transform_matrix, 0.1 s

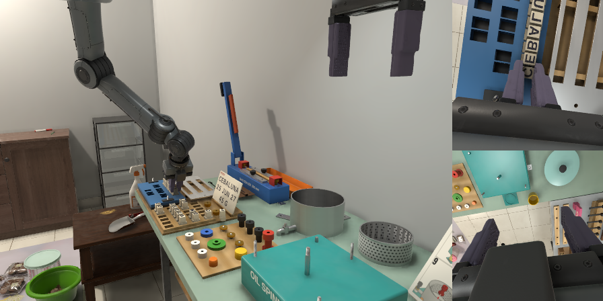R 339 -412 460, 0 0 -100, 0 -100 0, 94. L 276 350 59, 0 50 -87, 100 0 0, 16. Base. Camera -26 -740 455, 41 88 -23, 90 -43 -2
right matrix: 1.000 0.001 0.000 0.339 0.001 -1.000 0.000 -0.412 0.000 0.000 -1.000 0.460; gripper: 0.094
left matrix: 0.004 1.000 0.001 0.276 0.866 -0.004 0.500 0.350 0.500 -0.001 -0.866 0.059; gripper: 0.016
base: 0.000 0.000 0.000

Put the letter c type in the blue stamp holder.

left matrix: 0.004 1.000 0.001 0.276 0.866 -0.004 0.500 0.350 0.500 -0.002 -0.866 0.059; gripper: 0.027
